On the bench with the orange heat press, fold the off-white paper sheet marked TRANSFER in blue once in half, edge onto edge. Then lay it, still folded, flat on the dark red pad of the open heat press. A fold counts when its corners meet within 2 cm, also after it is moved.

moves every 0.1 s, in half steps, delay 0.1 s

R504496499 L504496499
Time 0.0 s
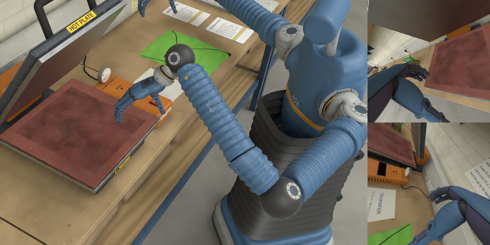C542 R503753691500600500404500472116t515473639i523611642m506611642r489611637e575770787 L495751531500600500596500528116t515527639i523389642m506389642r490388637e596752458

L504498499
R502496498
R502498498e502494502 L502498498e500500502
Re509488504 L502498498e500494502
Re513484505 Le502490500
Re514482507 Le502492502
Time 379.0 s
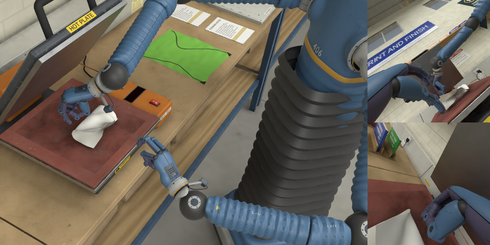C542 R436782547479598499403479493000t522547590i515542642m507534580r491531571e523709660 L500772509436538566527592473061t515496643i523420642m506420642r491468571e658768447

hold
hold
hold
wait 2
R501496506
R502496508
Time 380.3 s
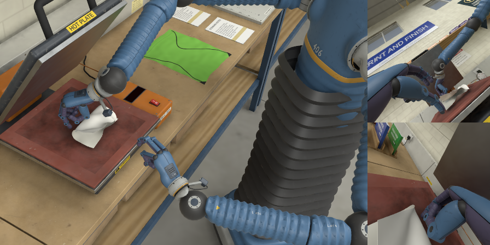C542 R435785548479598499402479493000t522547590i515542642m507534580r491531571e523710661 L500772509436538566527592473061t515496643i523420642m506420642r491468571e658768447

R510436500499490504500
R519434494499486504500
R534446485500480502500
R548456476500474500500
R559468469500470500500
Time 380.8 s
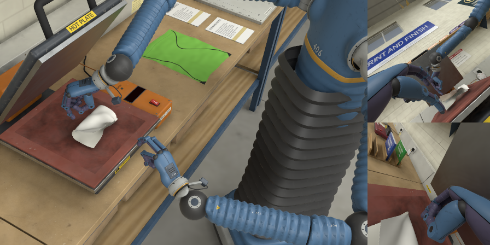C542 R442770544476597495406476477000t522547590i515542642m507534580r491531571e522701667 L500772509436538566527592473061t515496643i523420642m506420642r491468571e658768447

R561476469500470498500
R557484472500472498500
R552494475501474496500
R541506479501478496500
R526516486501486496500
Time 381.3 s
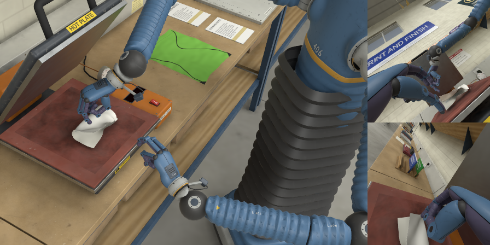C542 R456768535480598490414478455000t522547590i515542642m507534580r491531571e522699670 L500772509436538566527592473061t515496643i523420642m506420642r491468571e658768447

R515522493
R507524496500498498500
R504524497
R503524495
R503524495
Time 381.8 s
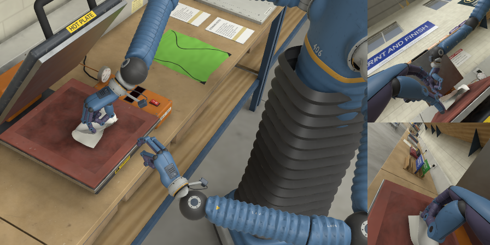C542 R458775533482598490415479452000t522547590i515542642m507534580r491531571e522703668 L500772509436538566527592473061t515496643i523420642m506420642r491468571e658768447

R503524495
R501524496
R499522496
R498522498
R500524500
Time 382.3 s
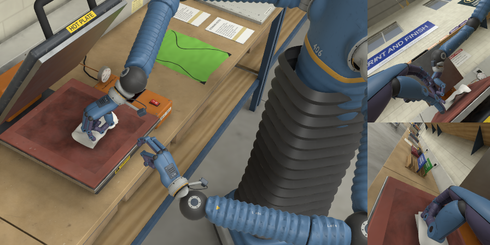C542 R457783531482598490415479452000t522547590i515542642m507534580r491531571e522708665 L500772509436538566527592473061t515496643i523420642m506420642r491468571e658768447

R500518502
hold
hold
hold
R503490504
R503482504
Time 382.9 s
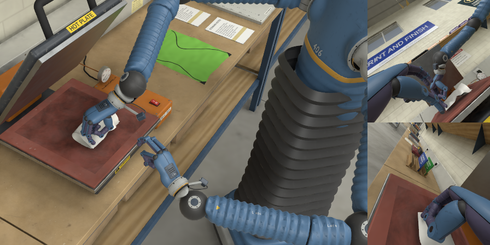C542 R457785531482598490415479452000t522547590i515542642m507534580r491531571e522709665 L500772509436538566527592473061t515496643i523420642m506420642r491468571e658768447

R503478504
R503480504
R503480505
R505482505
R505486503
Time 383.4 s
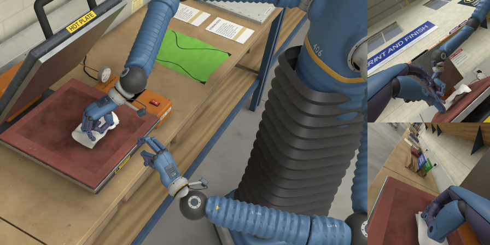C542 R458781532482598490415479452000t522547590i515542642m507534580r491531571e522706666 L500772509436538566527592473061t515496643i523420642m506420642r491468571e658768447

hold
hold
hold
hold
R501478506500502500500
R500458510500506500500
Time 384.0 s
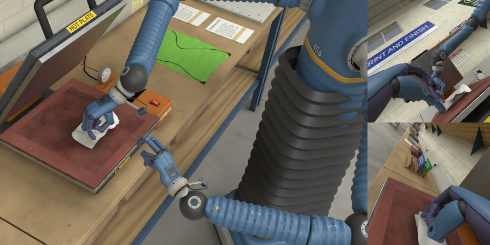C542 R458779532482598490414480453000t522547590i515542642m507534580r491531571e522706666 L500772509436538566527592473061t515496643i523420642m506420642r491468571e658768447

R501446512500508500500
R499450515500510500500
R484458520498514502500
R465468530499522504500
R452484537499526504500
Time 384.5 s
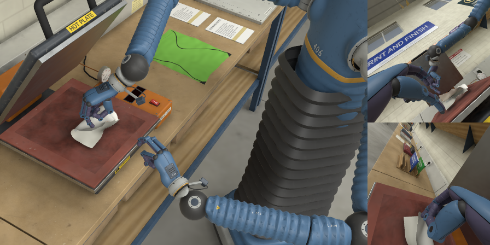C542 R454768536479598492409478464000t522547590i515542642m507534580r491531571e523700667 L500772509436538566527592473061t515496643i523420642m506420642r491468571e658768447

R447500538499526504500
R446514536498524502500
R452522533500522502500
R457528527500518502500
R464532524500514500500
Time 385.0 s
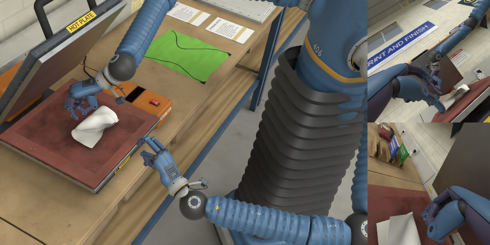C542 R440772545476597496404476483000t522547590i515542642m507534580r491531571e523703665 L500772509436538566527592473061t515496643i523420642m506420642r491468571e658768447

R477538519500510498500
R490540512500506498500
R499542504502504498500
R504540501502502498500
R512524491
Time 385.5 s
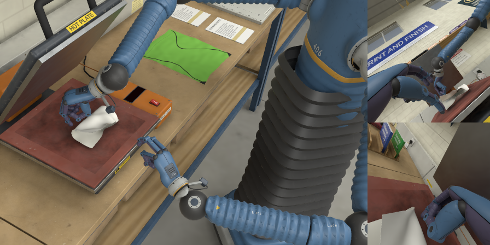C542 R437784547479598498403479489000t522547590i515542642m507534580r491531571e523709662 L500772509436538566527592473061t515496643i523420642m506420642r491468571e658768447

R519504482500498500500
R523496475500492500500
R524496477500486500500
R526496478500482500500
R530496479498480500500
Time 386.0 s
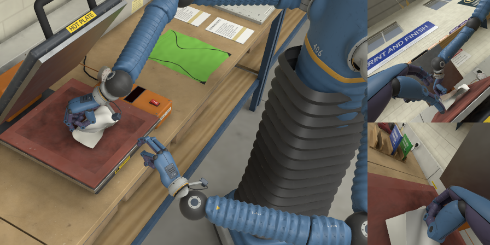C542 R442785540479598497404479480000t522547590i515542642m507534580r491531571e523710660 L500772509436538566527592473061t515496643i523420642m506420642r491468571e658768447

R537496480498478500500
R541496479500476498500
R545494480500476498500
R548494484500474500500
R549496490500474500500
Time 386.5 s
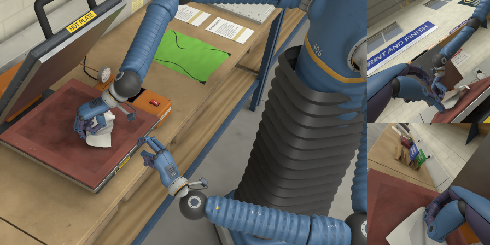C542 R452785535481598492410479462000t522547590i515542642m507534580r491531571e523709663 L500772509436538566527592473061t515496643i523420642m506420642r491468571e658768447

R550496494498474500500
R551496500498474498500
R552496503500474498500
R547496509500476500500
R545498509500478500500
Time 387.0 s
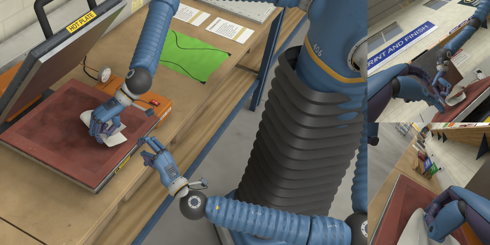C542 R465785533483598488421479442000t522547590i515542642m507534580r491531571e522708670 L500772509436538566527592473061t515496643i523420642m506420642r491468571e658768447

R539498512500480498500
R532496514500484498500
R518496508
R509496504500496500500
hold
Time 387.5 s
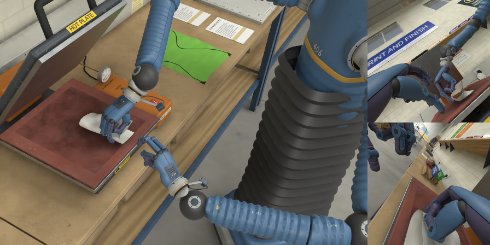C542 R473785535485598486430479432000t522547590i515542642m507534580r491531571e522707677 L500772509436538566527592473061t515496643i523420642m506420642r491468571e658768447

hold
hold
R492488493498494500500 L498498519507490496500
R487474484496488501500 L493502534517482492500
R490450490495480503500 L491506543520478490500
R500430500491476508500 L491504543520476490500
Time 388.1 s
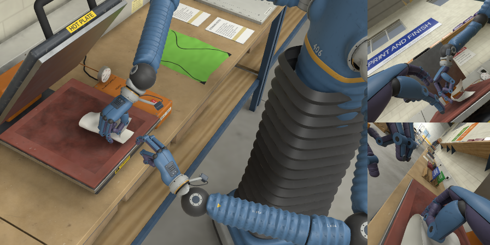C542 R471782532485598483435478428000t522547590i515542642m507534580r491531571e522704676 L498773513432536564532593482061t515496643i523420642m506420642r491468571e659775451

R510428516486476511500 L493504542518476490500
R520442528480476512500 L493504544518478490500
R531466542474482514500 L491504543520478490500
R540490555469488517500 L490506541520478490500
R543502560467490517500 L486506540517480492500
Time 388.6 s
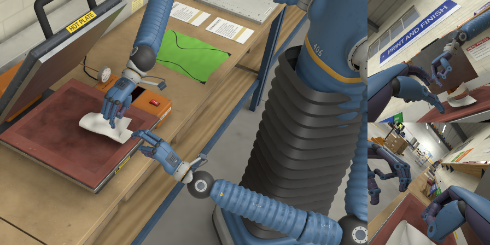C542 R475768537479591465453459422000t522547590i515542642m507534580r491531571e523710697 L495775523423533555543590507061t515496643i523420642m506420642r491468571e662796465

R543502558467490517500 L483502538513482495500
R539500549470492514500 L481502528509488496500
R533504540476494511500 L484502522506492499500
R527504533480494510500e538614545 L483500518504496501500
R517516523485496507500e534602528 L478502521504498501500
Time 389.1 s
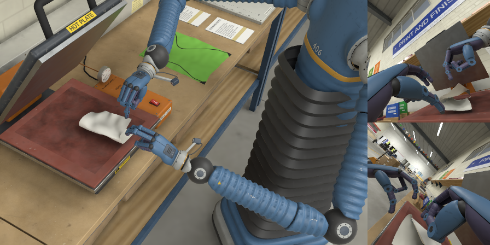C542 R484768548471577443465436431000t522547590i515542642m507534580r491531571e530736715 L491776530419531549545587520061t515496643i523420642m506420642r491468571e659808479

R508526511e526578507 L470502523502498502500
R502516502 L466498523501500504500
L468498523501500504500
R502502500 L470500521
L472500520502500502500
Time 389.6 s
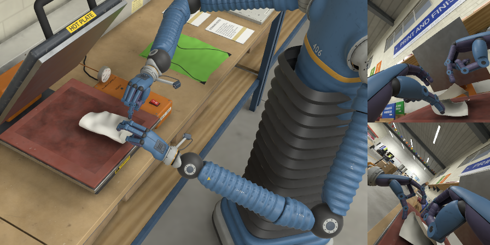C542 R485772551470572438469431435000t522547590i515542642m507534580r491531571e535752719 L482777536418528549543587523061t515496643i523420642m506420642r491468571e650812489

L472498520503500504500
L470498521
L469498519500500502500
L471498518500500502500
R502496502 L482498514
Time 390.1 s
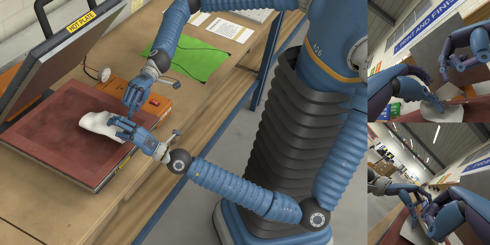C542 R485772551470572438469431435000t522547590i515542642m507534580r491531571e535752719 L473778541417526550542588524061t515496643i523420642m506420642r491468571e641813495

hold
R502496502
hold
hold
L502498500
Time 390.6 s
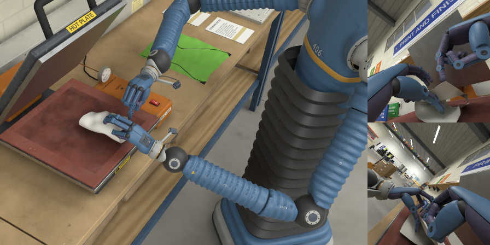C542 R485772551470572438469431435000t522547590i515542642m507534580r491531571e535752719 L472778542417525550541588524061t515496643i523420642m506420642r491468571e640814496

R502498498 L502498498
R504498497 L502498498
R504496497 L502498498
hold
R502496500
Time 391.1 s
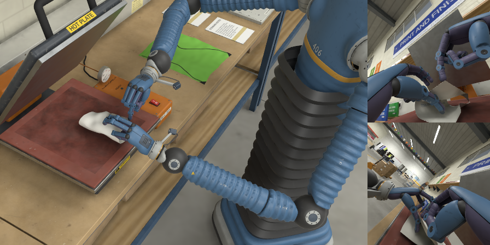C542 R486772550470572438469431435000t522547590i515542642m507534580r491531571e535752719 L472778542417526550541588524061t515496643i523420642m506420642r491468571e641813496

hold
L504496501503500505500
R498494500e501508494 L504498499509500514500
R496492499e500508492 L504502499512500520500
R494492499e500508492 L506502499513500524500
R496494499e500510492 L506502499513500524500
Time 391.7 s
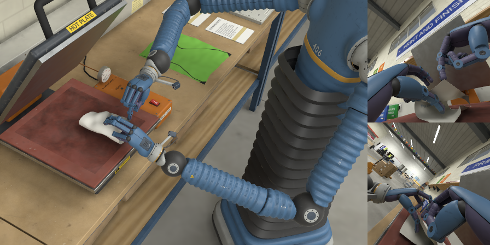C542 R485772550470572438469431435000t522547590i515542642m507534580r491531571e536753718 L472778542415514551532590530061t515496643i523420642m506420642r491468571e641819505

R500500498e503514493 L504500501513498524500
R502502498e505518493 L504502499513498524500
R500500500e505516493 L504500499513500524500
R502506500e507520494 L506500499513500522500
R506514499e509526494 L504500499515500521500e479510554
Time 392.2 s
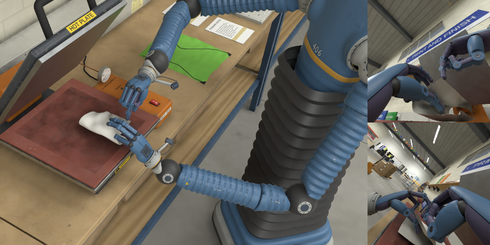C542 R484772550470572438469431435000t522547590i515542642m507534580r491531571e536756717 L473778541414491551514591540061t515496643i523420642m506420642r491468571e640824517

R508522500e513534495 L504502499512500518500
R509524502e514536497 L502500500506500511500
R509522502e513532495
R510520500e515534495
R510520498e515532493
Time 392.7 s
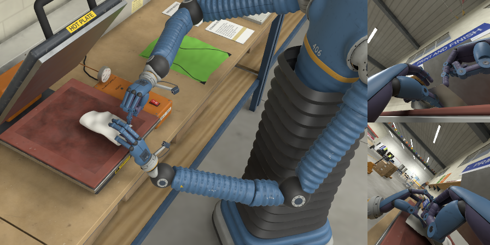C542 R485779551470572438469431435000t522547590i515542642m507534580r491531571e541766717 L473778541416477550503588547061t515496643i523420642m506420642r491468571e637825526

R507518496e512528491
R504518497e511524492
R502518498
R502514498
R502504498
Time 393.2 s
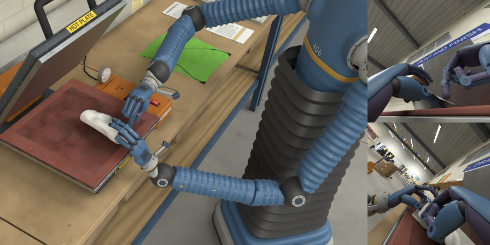C542 R486785550470572438469431435000t522547590i515542642m507534580r491531571e543772715 L473778541416477550503588547061t515496643i523420642m506420642r491468571e637825526

hold
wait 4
L502494500
hold
hold
hold
